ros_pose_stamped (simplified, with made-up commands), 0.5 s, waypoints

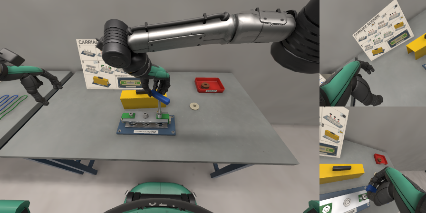R 446 34 1016, 0 1 -100, 78 -62 0, 14, tips 16 31 124, 22 60 126, 4 61 125, -13 61 122, -27 57 109. L 426 417 1017, 0 0 -100, -99 -16 0, 72, tips 15 -3 124, 24 -90 125, 6 -90 125, -10 -40 66, -22 -39 59. Base. Camera 138 2 1289, 65 2 -76, 2 -100 0
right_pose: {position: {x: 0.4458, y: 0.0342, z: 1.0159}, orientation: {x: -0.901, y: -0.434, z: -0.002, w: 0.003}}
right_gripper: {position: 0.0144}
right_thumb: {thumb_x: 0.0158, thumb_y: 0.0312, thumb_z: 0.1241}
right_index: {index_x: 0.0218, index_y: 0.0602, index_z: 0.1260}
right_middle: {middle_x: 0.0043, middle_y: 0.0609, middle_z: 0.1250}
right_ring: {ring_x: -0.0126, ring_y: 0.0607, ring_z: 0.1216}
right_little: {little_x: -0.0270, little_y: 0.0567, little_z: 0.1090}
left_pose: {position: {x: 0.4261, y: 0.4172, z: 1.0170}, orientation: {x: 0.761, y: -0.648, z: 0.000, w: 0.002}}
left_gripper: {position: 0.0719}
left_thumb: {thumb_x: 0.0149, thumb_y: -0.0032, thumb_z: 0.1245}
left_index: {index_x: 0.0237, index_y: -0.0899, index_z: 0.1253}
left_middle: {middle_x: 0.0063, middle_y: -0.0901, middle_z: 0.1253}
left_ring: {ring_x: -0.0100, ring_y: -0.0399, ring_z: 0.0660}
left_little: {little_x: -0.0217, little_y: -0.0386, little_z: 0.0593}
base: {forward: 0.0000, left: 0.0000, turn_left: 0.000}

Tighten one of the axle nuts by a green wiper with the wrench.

right_pose: {position: {x: 0.4546, y: 0.0265, z: 1.0230}, orientation: {x: -0.924, y: -0.381, z: -0.002, w: 0.002}}
right_gripper: {position: 0.0001}
right_thumb: {thumb_x: 0.0169, thumb_y: 0.0526, thumb_z: 0.1164}
right_index: {index_x: 0.0208, index_y: 0.0466, index_z: 0.1210}
right_middle: {middle_x: 0.0045, middle_y: 0.0553, middle_z: 0.1222}
right_ring: {ring_x: -0.0124, ring_y: 0.0564, ring_z: 0.1199}
right_little: {little_x: -0.0271, little_y: 0.0551, little_z: 0.1090}
left_pose: {position: {x: 0.4261, y: 0.4175, z: 1.0169}, orientation: {x: 0.761, y: -0.648, z: 0.000, w: 0.002}}
left_gripper: {position: 0.0718}
left_thumb: {thumb_x: 0.0149, thumb_y: -0.0034, thumb_z: 0.1245}
left_index: {index_x: 0.0236, index_y: -0.0901, index_z: 0.1253}
left_middle: {middle_x: 0.0063, middle_y: -0.0903, middle_z: 0.1253}
left_ring: {ring_x: -0.0101, ring_y: -0.0400, ring_z: 0.0662}
left_little: {little_x: -0.0213, little_y: -0.0389, little_z: 0.0586}
